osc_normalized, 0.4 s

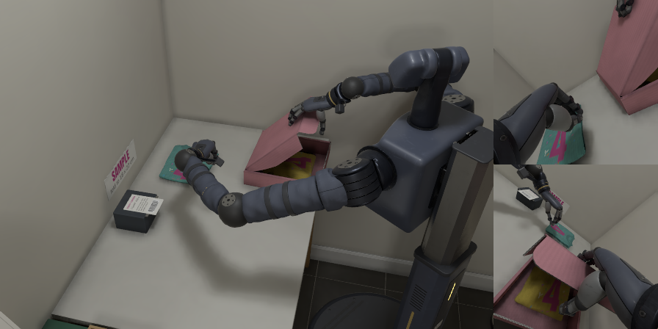R 499 -72 221, 15 8 -99, 84 52 17, 96, tips 15 -9 123, 21 103 125, 4 105 125, -12 107 122, -28 105 102. L 671 211 117, 15 -40 -90, -53 73 -42, 0, tips 15 -41 124, 21 -51 126, 4 -49 125, -12 -51 122, -28 -53 109. Base. Camera -474 1068 1264, 58 -51 -63, -66 -75 0

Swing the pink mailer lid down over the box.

[-0.003, -0.003, -0.035, 0.026, -0.030, 0.000, -0.73, 0.000, 0.000, 0.000, 0.000, 0.000, 0.000, 0.000, 0.000, 0.000, 0.000, 0.000, 0.000, 0.000, 0.000, 0.000, 0.000, 0.000, 0.000, 0.000, 0.000, 0.000, 1.00, 0.000, 0.000, 0.000, 0.000, 0.000, 0.000, 0.000, 0.000, 0.000, 0.000, 0.000, 0.000, 0.000, 0.000, 0.000, 0.000, 0.000, 0.000]
